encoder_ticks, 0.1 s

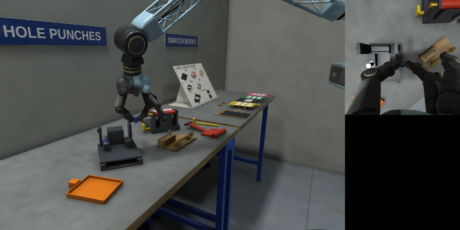R joints -1 60 30 76 -54 59 -163, 864 171 142, 13 -29 -95, -84 -54 5, 11, tips 0 -19 176, 30 101 173, 0 16 178, -30 101 173. Torso joints 614. Base. Camera 488 941 378, 28 -92 -26, -96 -29 -1
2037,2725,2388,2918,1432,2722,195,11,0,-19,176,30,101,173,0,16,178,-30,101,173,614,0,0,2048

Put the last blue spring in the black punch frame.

2009,2767,2384,2862,1424,2729,177,0,0,-12,173,30,96,176,0,5,173,-30,96,175,614,0,0,2048
